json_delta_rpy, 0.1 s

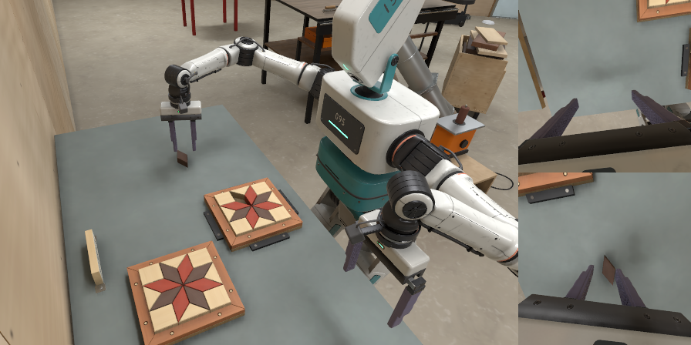R 534 -321 931, 0 0 -100, 97 -25 0, 52. L 329 440 1027, 0 0 -100, 7 -100 0, 128. Base. Camera 725 740 1657, -32 -72 -62, -92 38 4

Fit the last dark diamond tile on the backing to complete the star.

{"right": {"position": {"x": 1.3, "y": -2.5, "z": -3.4}}}
